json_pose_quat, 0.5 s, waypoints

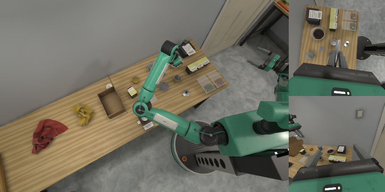R 488 -210 406, 81 56 -16, 58 -82 3, 110. L 564 273 369, 8 -42 -90, -98 -19 0, 13. Base. Camera 70 603 1221, 34 -7 -94, -22 -98 0
{"right": {"position": [0.488, -0.210, 0.406], "rotation": [0.184, -0.724, -0.240, -0.620], "gripper": 0.110}, "left": {"position": [0.564, 0.273, 0.369], "rotation": [0.142, 0.753, -0.619, 0.170], "gripper": 0.013}, "base": [0.000, 0.000, 0.000]}

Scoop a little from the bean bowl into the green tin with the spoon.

{"right": {"position": [0.487, -0.209, 0.407], "rotation": [0.183, -0.724, -0.240, -0.620]}, "left": {"rotation": [0.142, 0.753, -0.619, 0.171], "gripper": 0.000}, "base": [0.010, -0.057, 0.000]}
